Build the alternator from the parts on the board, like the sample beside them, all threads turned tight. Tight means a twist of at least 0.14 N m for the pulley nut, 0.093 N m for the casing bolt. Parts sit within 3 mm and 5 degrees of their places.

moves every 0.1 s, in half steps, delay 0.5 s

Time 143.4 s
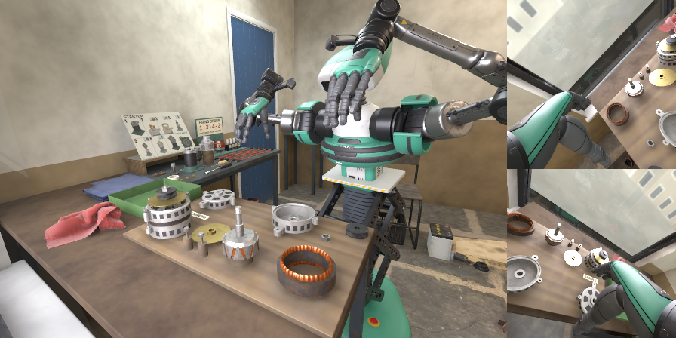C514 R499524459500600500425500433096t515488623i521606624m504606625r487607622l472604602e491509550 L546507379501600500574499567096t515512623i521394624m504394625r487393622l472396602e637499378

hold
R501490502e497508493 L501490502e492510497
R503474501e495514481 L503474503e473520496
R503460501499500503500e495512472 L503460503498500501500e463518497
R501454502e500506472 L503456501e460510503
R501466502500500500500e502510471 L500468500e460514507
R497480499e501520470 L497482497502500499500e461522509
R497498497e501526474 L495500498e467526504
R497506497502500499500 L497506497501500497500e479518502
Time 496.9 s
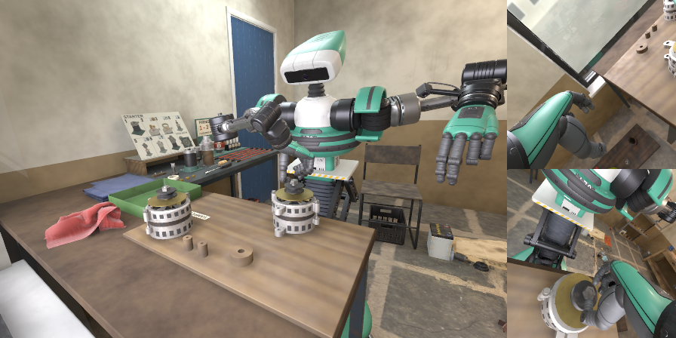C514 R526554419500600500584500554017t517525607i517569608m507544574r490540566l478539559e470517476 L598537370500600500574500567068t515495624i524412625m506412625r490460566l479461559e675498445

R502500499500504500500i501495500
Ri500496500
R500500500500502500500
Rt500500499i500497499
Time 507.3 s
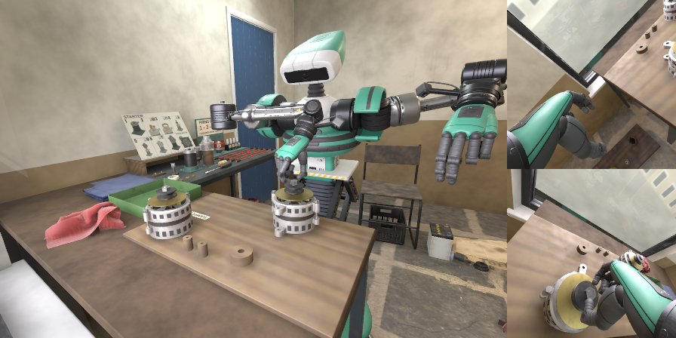C514 R524554419500600502417501444016t517525607i517569608m506544573r490539563l479540557e471507475 L598536371500600500574500567068t515495624i524412625m506412625r490460566l479461559e675498445

R500498500497388499500
R500498500499390498500
R502498499497392499500
R501498497497394497500
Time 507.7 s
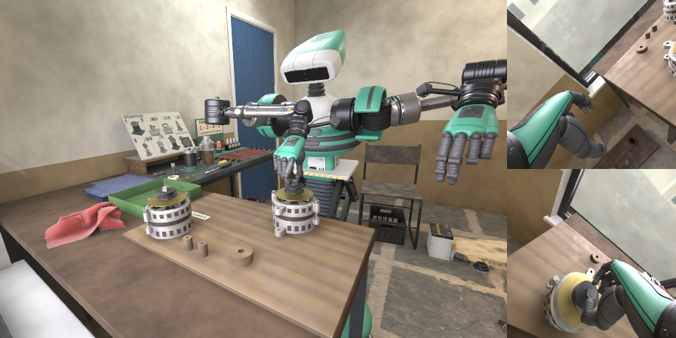C514 R525554419500600502449502414016t517525607i517569608m506543574r490539565l479540559e465503481 L598537371500600500574500567068t515495624i524412625m506412625r490460566l479461559e675498445

R500498496499396496500
R499498496499398498500 L500500500
R501500497497396499500
R502500499497392499500
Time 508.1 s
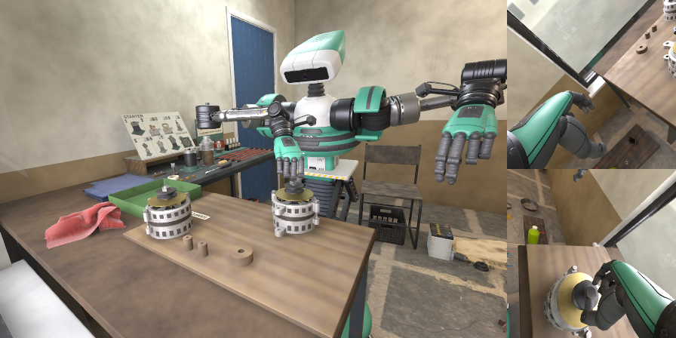C514 R524554419498600502524502403016t517525607i517569608m506543574r490540566l479540559e454507495 L598536371500600500574500567068t515495624i524412625m506412625r490460566l479461559e675498445

R502500499499390498500e546518437
R502498499500390500500
R502500499498390501500e566494427
R503500501498396501500e566484433
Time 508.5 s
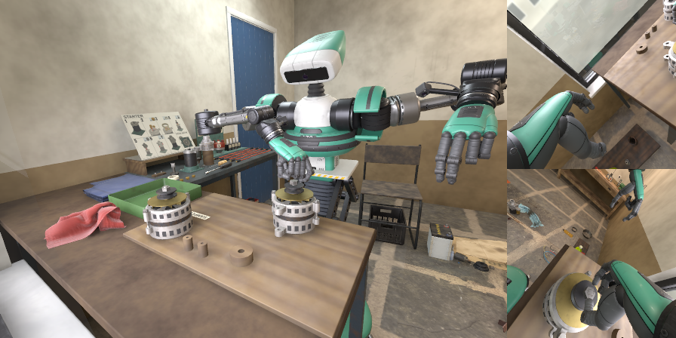C514 R525554418498600500583502445016t517525607i517569608m506543574r490540566l479540559e453513496 L598536371500600500574500567068t515495624i524412625m506412625r490460566l479461559e675498446

R501500502500432500500
R498500501501472502500
hold
R498500501
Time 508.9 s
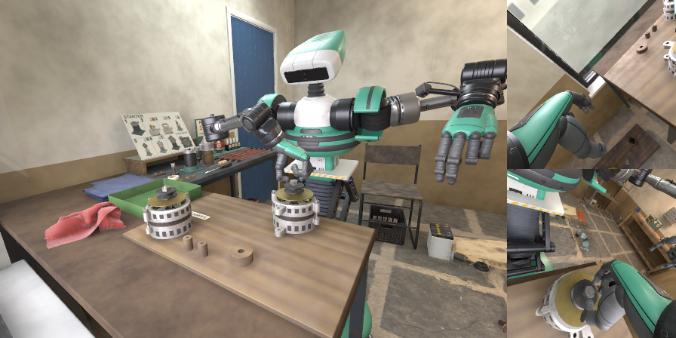C514 R525554418500600499598501519016t517525607i517569608m506543574r490540566l479540559e461518485 L598537371500600500574500567068t515495624i524412625m506412625r490460566l479461559e675498445

Rt501503500i501496500
R501502504501502502500t501505500i501494500
R501502504501504502500
R500502504
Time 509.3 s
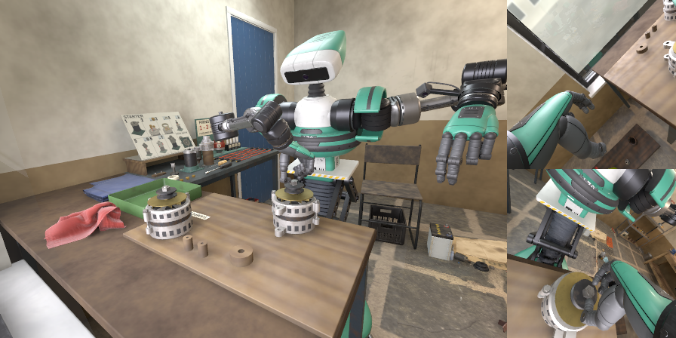C514 R525554418500600499583500556016t517525607i517569608m506543574r490540566l479540559e471516476 L598537371500600500574500567068t515495624i524412625m506412625r490460566l479461559e675498445

Rt500502500
R498500501502502499500t500500499i501496498
R500500500502508499500t500501499i501495498m500500498r500500498l500500499
R500500500500544500500t500503498i500494498
